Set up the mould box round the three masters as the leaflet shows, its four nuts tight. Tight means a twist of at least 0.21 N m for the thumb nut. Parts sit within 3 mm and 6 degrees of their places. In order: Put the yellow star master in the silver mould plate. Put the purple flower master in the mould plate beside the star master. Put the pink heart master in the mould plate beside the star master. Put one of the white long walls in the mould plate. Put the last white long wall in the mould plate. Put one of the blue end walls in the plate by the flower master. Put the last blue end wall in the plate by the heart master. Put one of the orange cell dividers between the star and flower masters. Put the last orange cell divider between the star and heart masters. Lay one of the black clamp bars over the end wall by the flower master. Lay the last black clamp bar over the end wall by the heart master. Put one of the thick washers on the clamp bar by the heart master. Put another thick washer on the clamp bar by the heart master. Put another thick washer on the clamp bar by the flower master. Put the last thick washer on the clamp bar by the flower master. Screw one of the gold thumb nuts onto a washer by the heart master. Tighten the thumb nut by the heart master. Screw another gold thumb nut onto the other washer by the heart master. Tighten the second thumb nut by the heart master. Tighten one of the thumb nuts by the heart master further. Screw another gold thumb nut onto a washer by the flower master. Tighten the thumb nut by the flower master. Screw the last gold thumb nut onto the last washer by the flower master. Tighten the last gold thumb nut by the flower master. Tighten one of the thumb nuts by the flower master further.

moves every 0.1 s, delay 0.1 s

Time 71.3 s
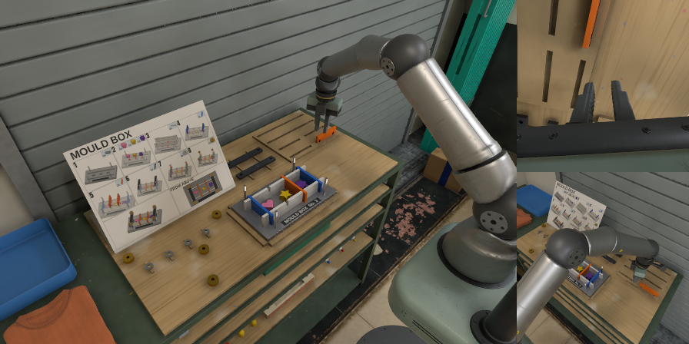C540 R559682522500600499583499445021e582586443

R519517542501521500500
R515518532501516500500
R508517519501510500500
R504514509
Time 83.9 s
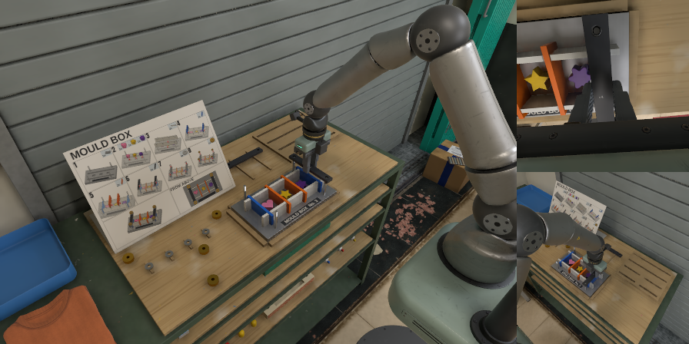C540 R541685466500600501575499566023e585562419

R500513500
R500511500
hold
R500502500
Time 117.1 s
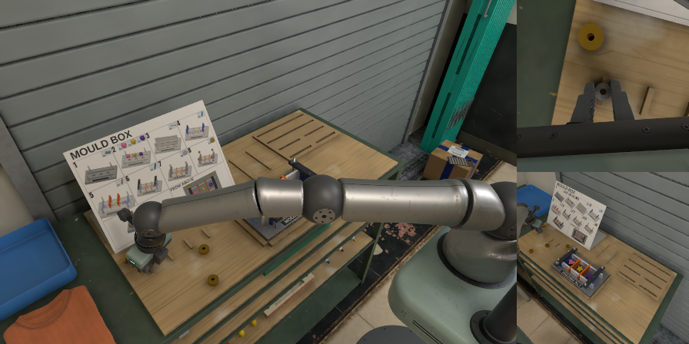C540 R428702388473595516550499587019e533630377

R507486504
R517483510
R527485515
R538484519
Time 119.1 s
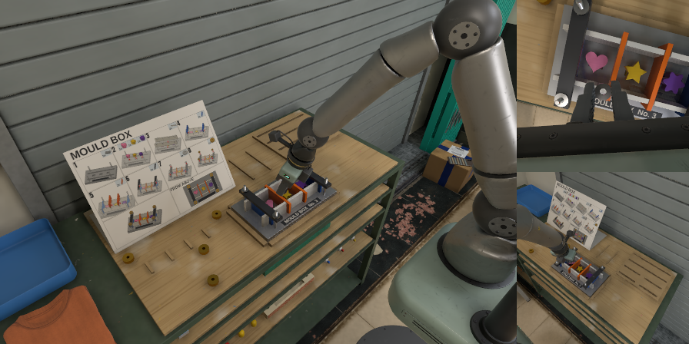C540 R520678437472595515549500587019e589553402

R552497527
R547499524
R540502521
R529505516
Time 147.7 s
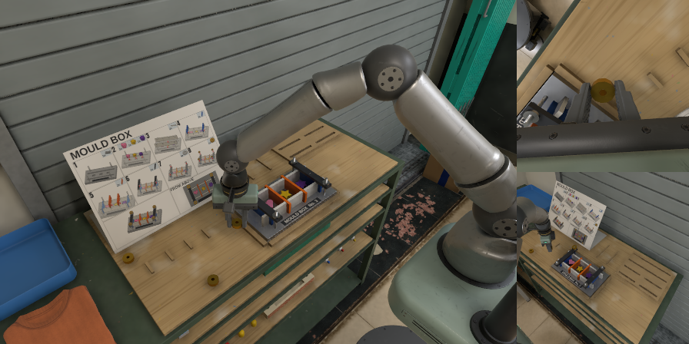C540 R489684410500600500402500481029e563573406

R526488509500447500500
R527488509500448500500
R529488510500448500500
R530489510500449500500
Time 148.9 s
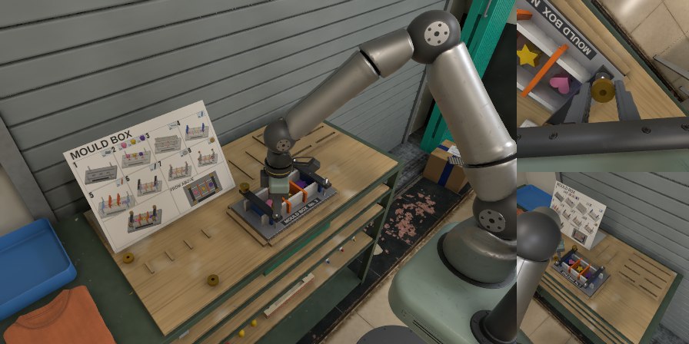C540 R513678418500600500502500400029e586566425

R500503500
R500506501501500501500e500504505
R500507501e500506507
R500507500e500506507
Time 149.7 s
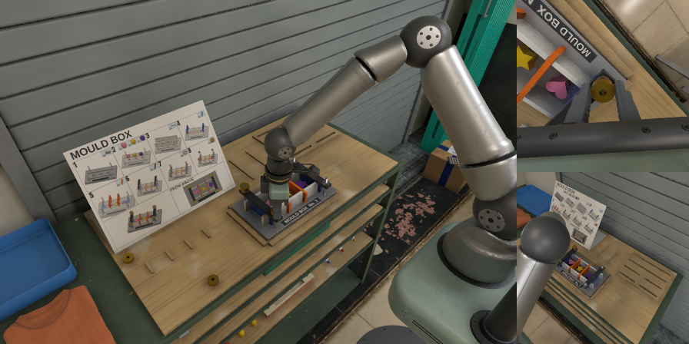C540 R513683418499600501502501400029e585570430

hold
R500501500500524501500
R500501500499548501500
R500501500499556500500
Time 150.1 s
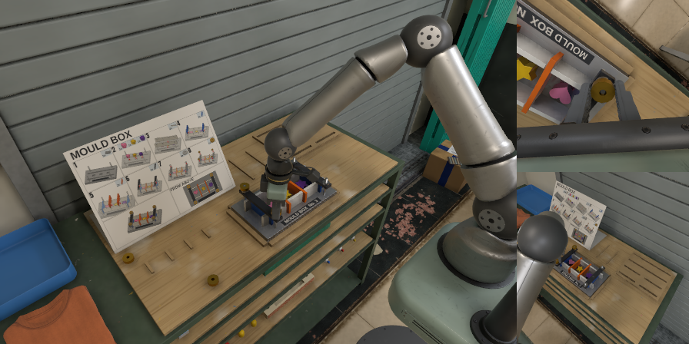C540 R513683418498600501477500403029e584569428

R500501500499556500500
R500501500499556500500
R500501500499557500500
R500501501499557500500
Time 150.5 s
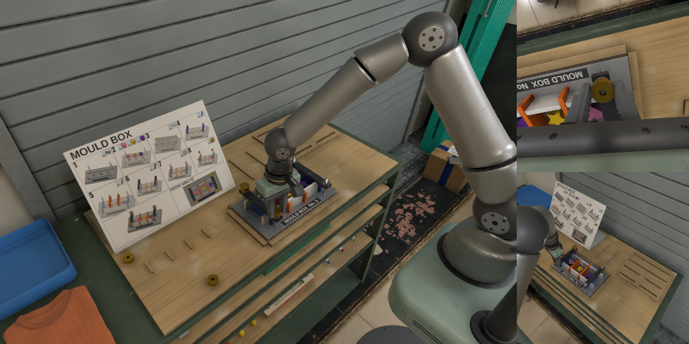C540 R513683418499600501411499454029e582565420

R500500501499556500500
R500500501500556501500
R500500501500556500500
R500500501500556500500
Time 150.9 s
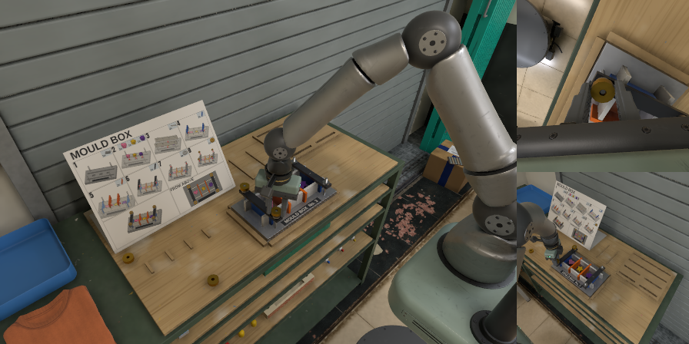C540 R513683418499600500408499538029e579563412

R500500501500557500500
R500500501500557500500
R500500501500556500500
R500500500500556500500
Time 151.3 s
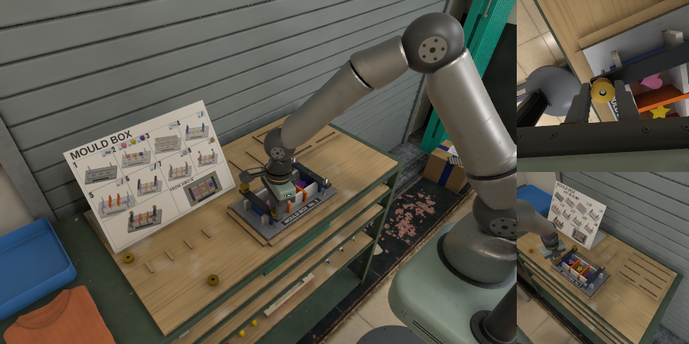C540 R513684418499600500480499598029e575561402

R500500500500556500500
R500500500499556501500
R500500500499556501500
R500500500500556500500
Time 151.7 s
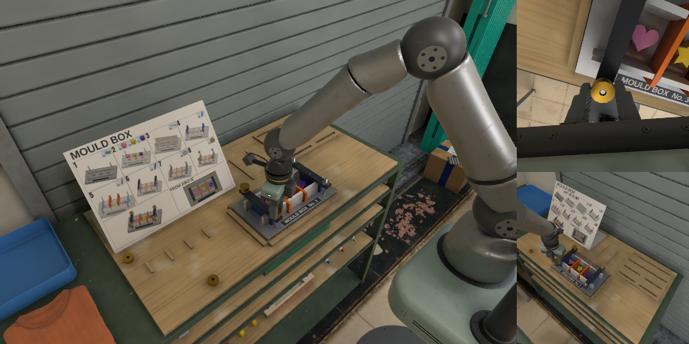C540 R513684418499600500552500585029e573561397

R500500500499556500500
R500500500499556500500
R500500500500556500500
R500500500500556500500e492503479
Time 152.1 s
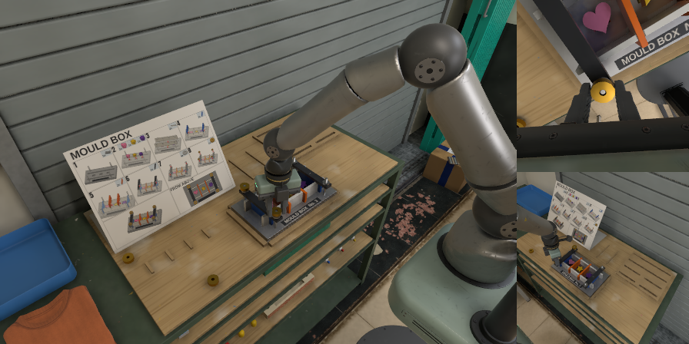C540 R513684418500600500600500505029e570561387

R500500500500556500500
R500500500500556500500
R500499500500556500500
R500499500500556500500
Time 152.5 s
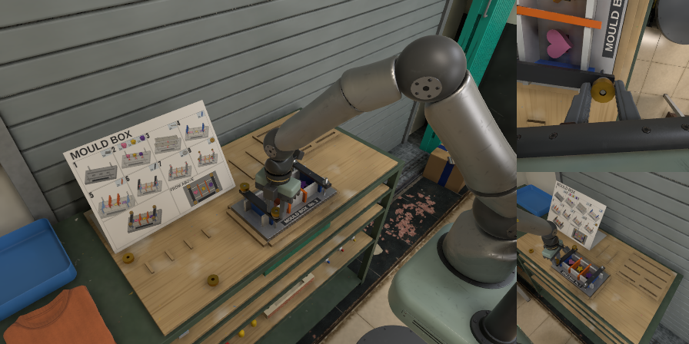C540 R513684418500600500569500427029e566563379

R500499500500556500500
R500499500500557500500
R500499500500556500500
R500499501500556500500
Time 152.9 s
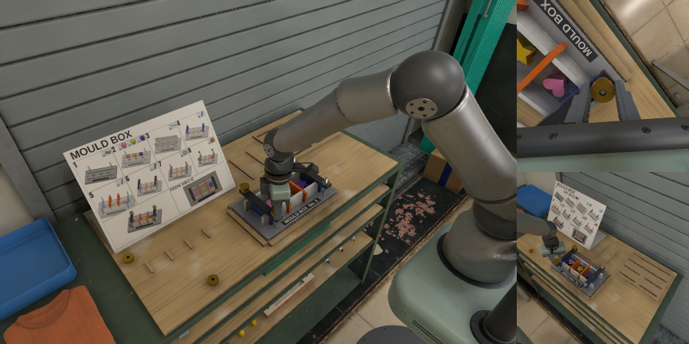C540 R513684418500600500500500400029e564566373

R500499501500554500500
R500499501500539500500
R500499501500523500510e494508486
R500499501500511500509
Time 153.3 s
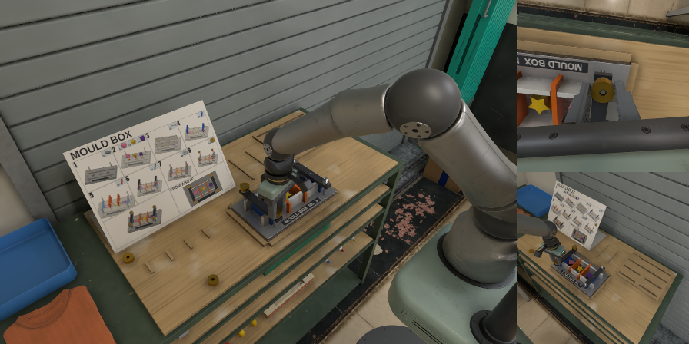C540 R513684418500600500437500422029e561569366

hold
hold
R500501499500496500500
R500501499500476500500
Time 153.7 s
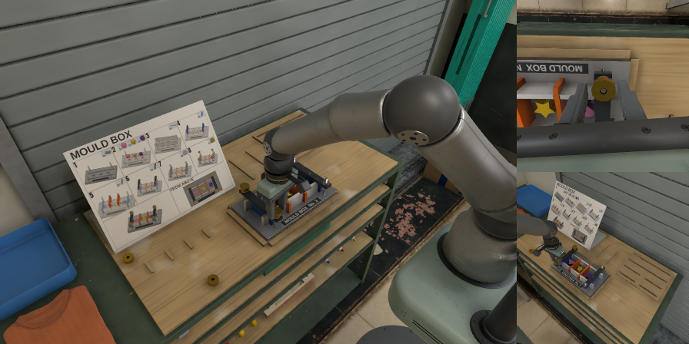C540 R513684418500600500433500426038e560571363

R500500500500454500500
R500500500500444500500
R500500500500443500500
R500500500500443500500
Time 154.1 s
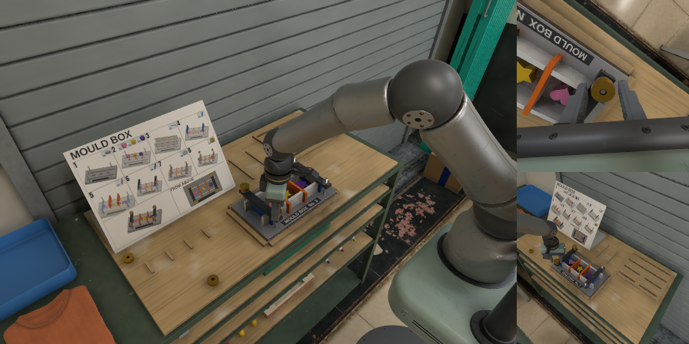C540 R513684418500600500495500400038e562567369

R500500500500443500500
R500499500500443500500
R501500500500443500500
R500500500500443500500
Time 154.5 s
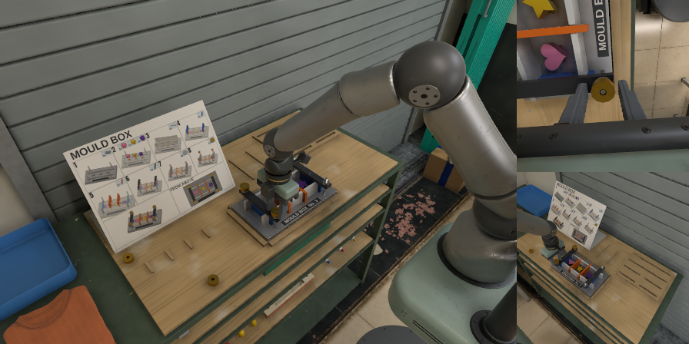C540 R513684418500600500574500432038e566564378

R500500500500443500500
R500500500500443500500
R500500500500444500500
R500500500500444499500
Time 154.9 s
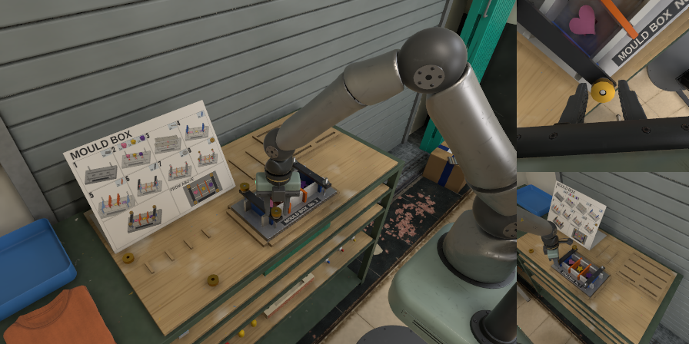C540 R513684418500600500599500513038e569562386

R500500500500443499500
R500500500499443500500
R500500500499443500500
R500500500500443500500
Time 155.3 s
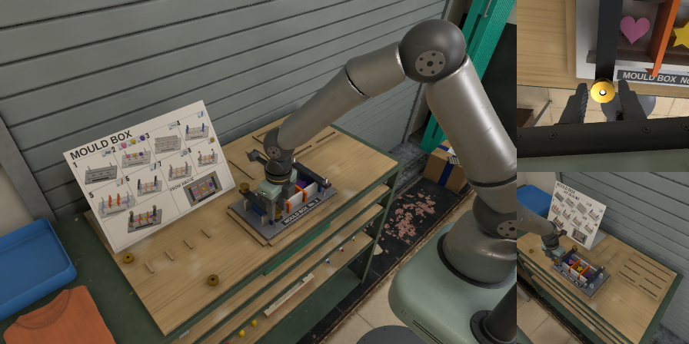C540 R513684418500600500554500584038e572561394

R500500500500443500500
R500500500500443500500e505501513
R500500500500443500500
R500500500500443500500
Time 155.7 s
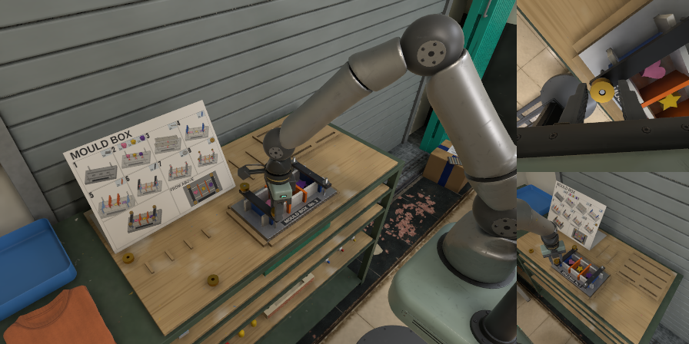C540 R513684418500600500459500591038e575561402

R501500501500444500500
R500500500500444500500
R500500499500443500500
R500500500500443500500
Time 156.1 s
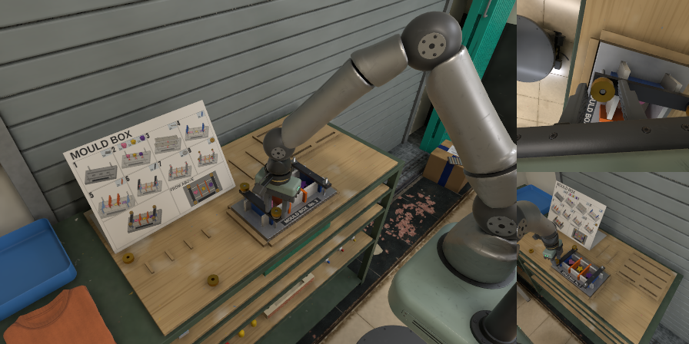C540 R513684418500600500407500537038e577562408

R500500500500443500500
R500500500500443500500
R500501500500443500500
R500500500500443500500
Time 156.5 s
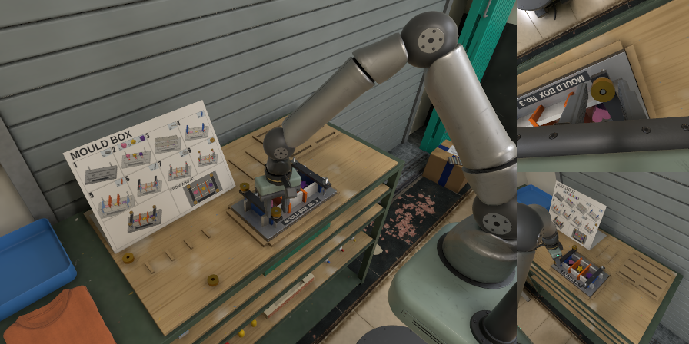C540 R513684418500600500418500443038e581565419

R500500500500446500500
R500500500500460500500
R500500500500477500484
R500500500500489500500
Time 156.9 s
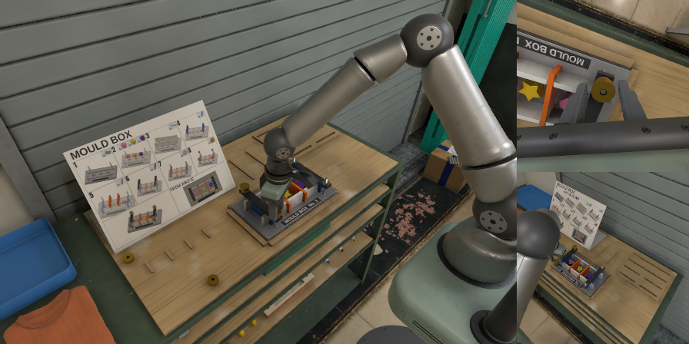C540 R513684418500600501463500407038e583567425

hold
hold
hold
hold
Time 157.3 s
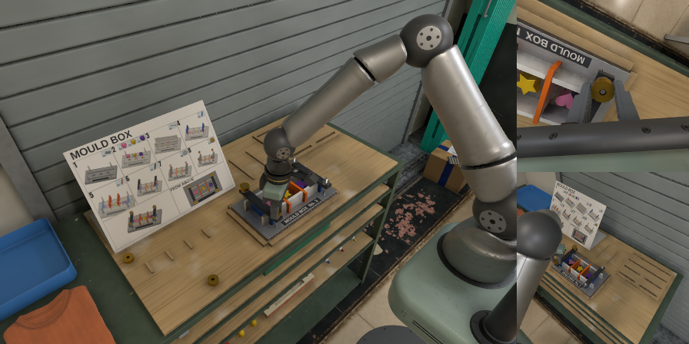C540 R513684418500600500468500405027e583568426

hold
R500500500500500500493
R500500500500500500504
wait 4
R500500500500525500500
R500500500500549500500
R500500500500556500500
R500500500500557500500
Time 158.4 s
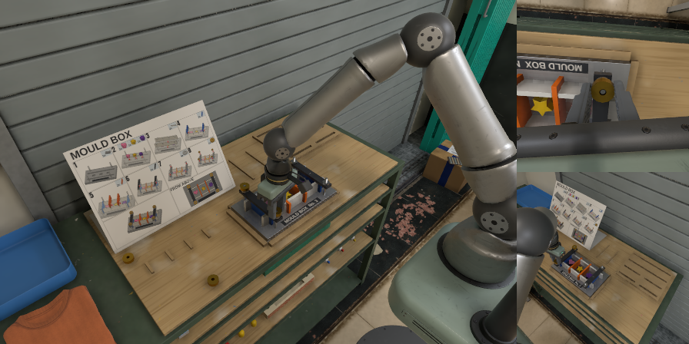C540 R513684418500600500428500430027e582566422

R500500500500557500500
R500500500500557500500
R500500500500557500500
R500500500500557500500e493495479
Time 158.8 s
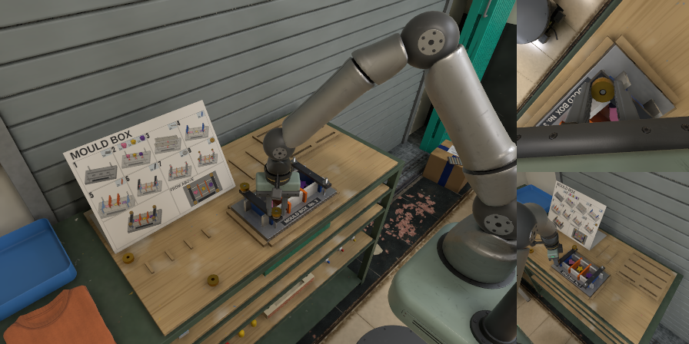C540 R513684418500600500401500510027e579563414

R500500500500557500500
R500500500500557500500
R500500500500557500500
R500500500500557500500
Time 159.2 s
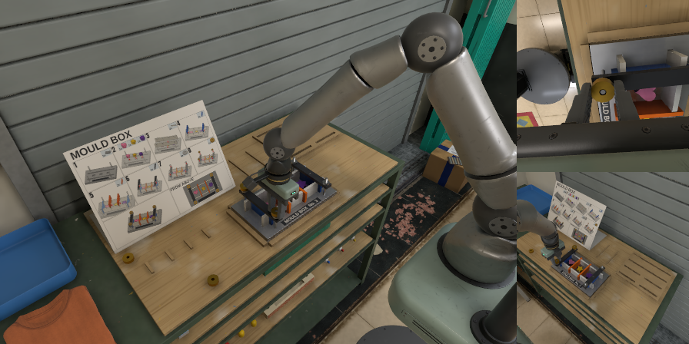C540 R513684418500600500444500583027e576562405

R500500500500557500500
R500500500500557500500
R500500500500557500500
R500500500500557500500
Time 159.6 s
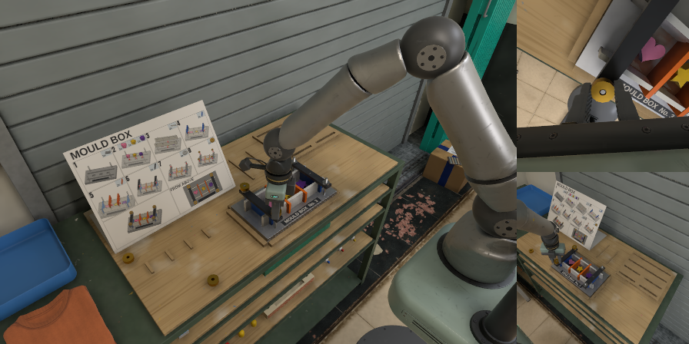C540 R513684418500600500539500592027e573561396

R500500500500557500500
R500500500500557500500
R500500500500557500500
R500500500500557500500
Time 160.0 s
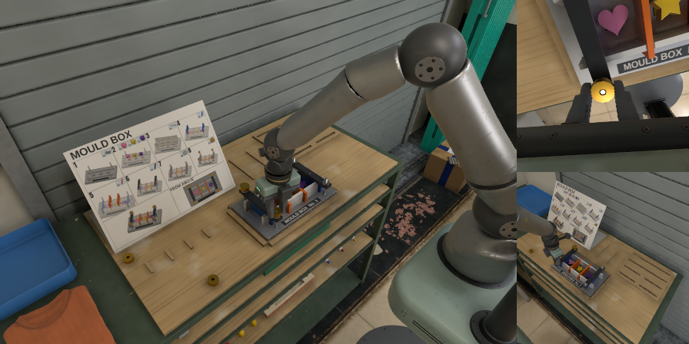C540 R513684418500600500592500540027e571561390

R500500500500557500500
R500500500500557500500
R500500500500557500500e491506479
R500500500500557500500
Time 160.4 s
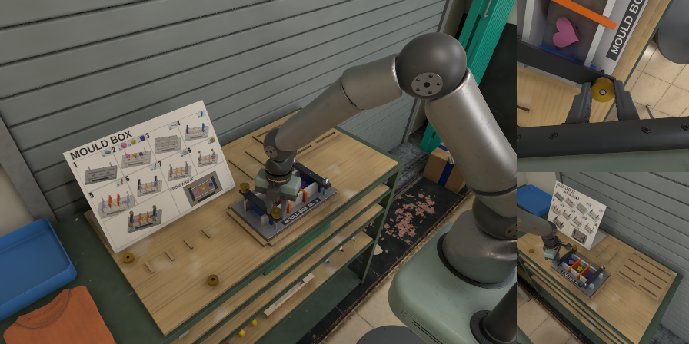C540 R513684418500600500584500445027e567563380

R500500500500557500500
R500500501500557500500
R500500501500557500500
R500500500500557500500
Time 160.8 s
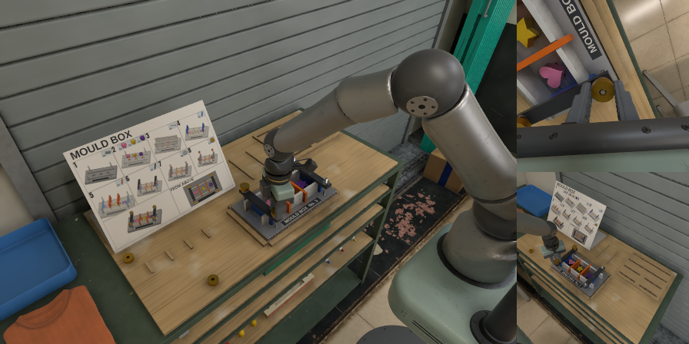C540 R513684418500600500522500402027e564565374

R500500500500557500500
R500500500500554500500
R500500501500540500500
R500500501500523500511e493509486
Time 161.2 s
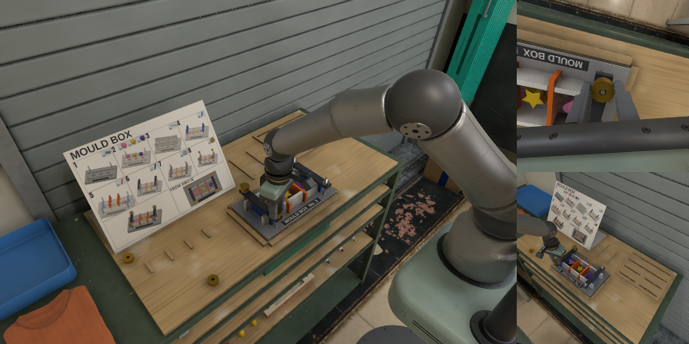C540 R513684418500600500439500420027e560570364

R500500501500511500500
hold
hold
R500500499500495500500
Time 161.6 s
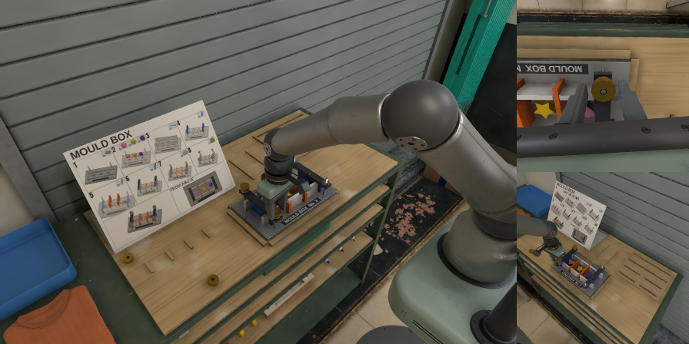C540 R513684419500600500432500427038e559572362

R500500499500475500500
R500500500500455500500
R500500501500445499500
R500500500500443500500
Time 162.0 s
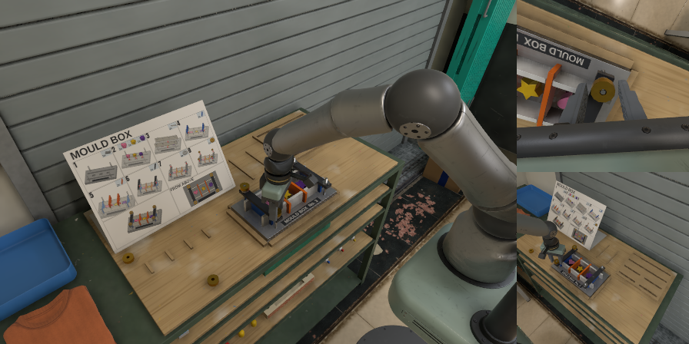C540 R513684418500600500472500404038e561569365

R500500500500444500500
R501500500500444500500
R500500500500443500500
R500499500500444500500
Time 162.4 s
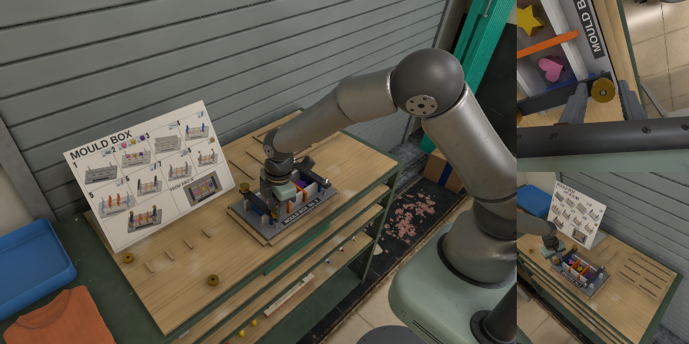C540 R513684418500600500565500424038e565564376

R500500500500444500500
R500500500500444500500
R500500500500444500500
R500500500500443499500
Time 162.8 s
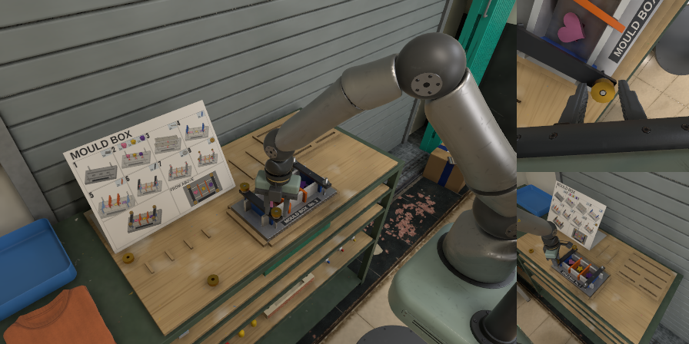C540 R513684418499600501600501500038e569562384

R500500500500443499500
R500500500499444500500
R500500500499444500500e506499515
R500500500500444500500
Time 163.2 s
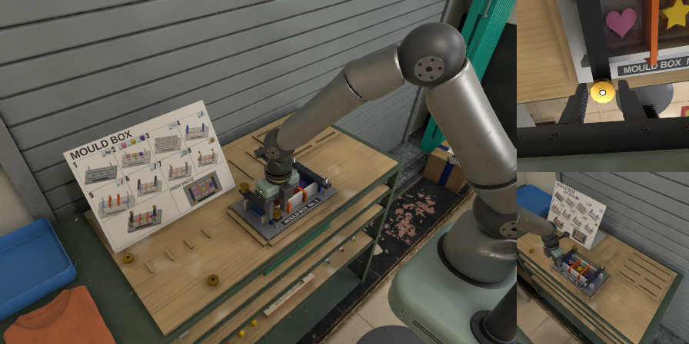C540 R513684418500600500573500569038e571561391

R500500499500444500500
R501500500500444500500
R500500500500444500500
R500500500500443500500
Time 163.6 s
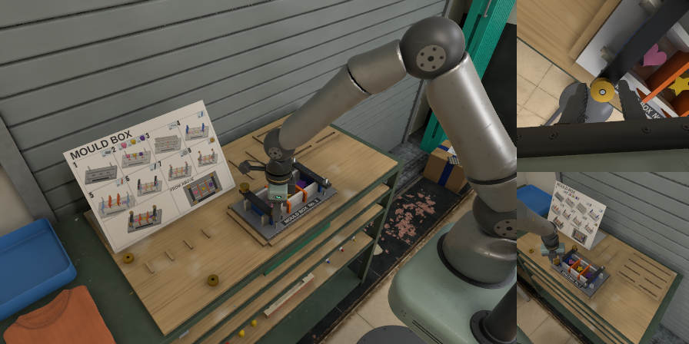C540 R513684418500600500484500599038e574561399

R500500500500444500500
R500500500500444500500
R500500500500444500500
R500500501500444500500
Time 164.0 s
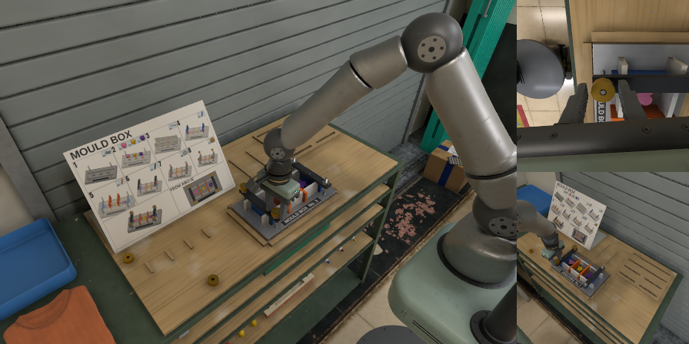C540 R513684418500600500420500561038e576562405

R500501500500443500500
R500501500500443500500
R500500500500444500500
R500500500500444500500e505505516
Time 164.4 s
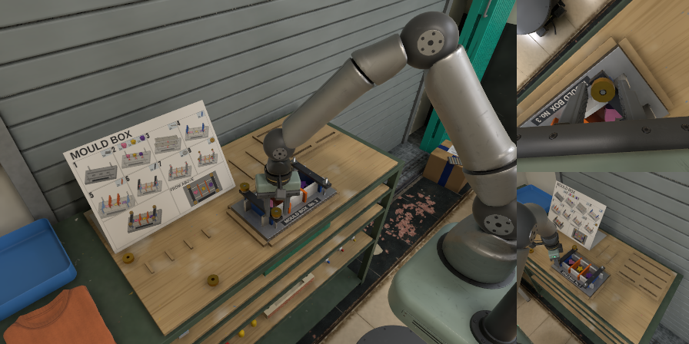C540 R513684418500600500405500468038e580564416

R500500500500444500500
R500500499500444500500
R500500500500443500500
R500500500500446500500
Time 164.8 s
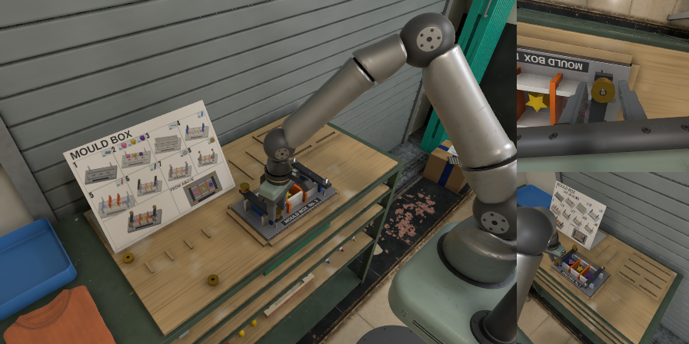C540 R513684418500600500453500412038e581566421

R500500500500461500500e506510519
R500500500499477500484
R500500500500490500500e503506511
R500500500500497500500
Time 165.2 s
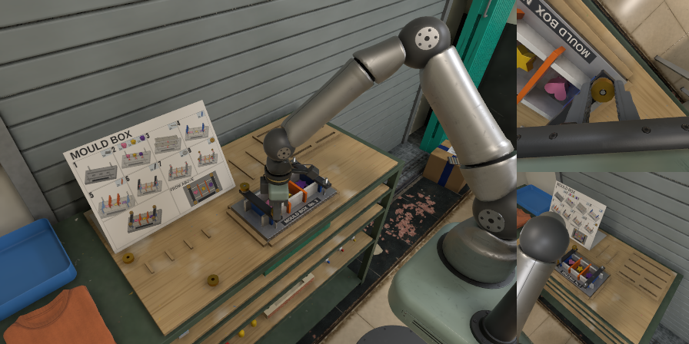C540 R513684418500600500503500400027e584570429

hold
R500500500500500500493
R500500500500501500504
hold
hold
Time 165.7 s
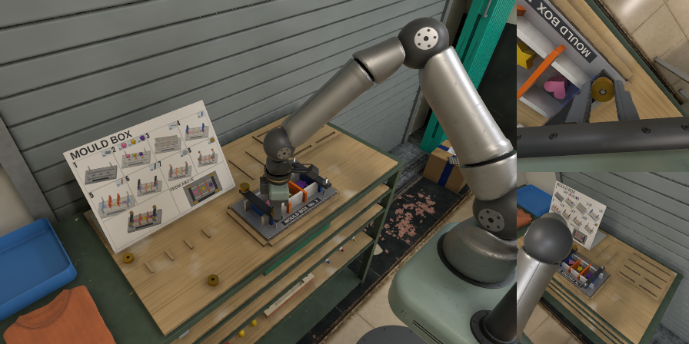C540 R513684418500600500504500400027e584571431

hold
hold
R500500500500523500500
R500500500500546500500
R500500500500554500500
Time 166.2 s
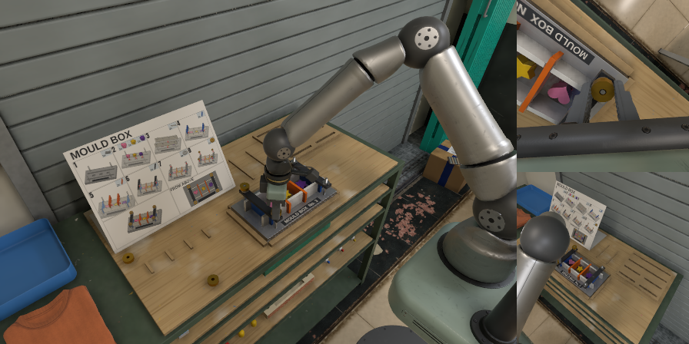C540 R513684418500600500480500402027e584570429

R500500500500555500500
R500500500500555500500
R500500500500554500500
R500500500500554500500
